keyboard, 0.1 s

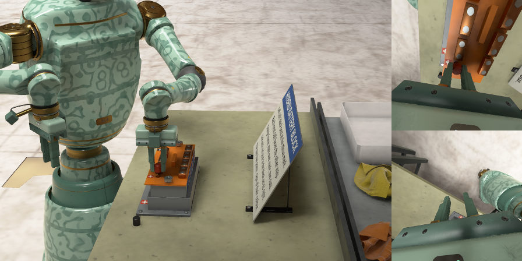R -382 658 1427, 0 100 1, -65 -1 76, 31. L -120 752 1571, 0 100 -1, 100 0 -9, 20. Base. Camera 875, -1 38 93, 100 2 0

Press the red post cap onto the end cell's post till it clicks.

L> f2 x19
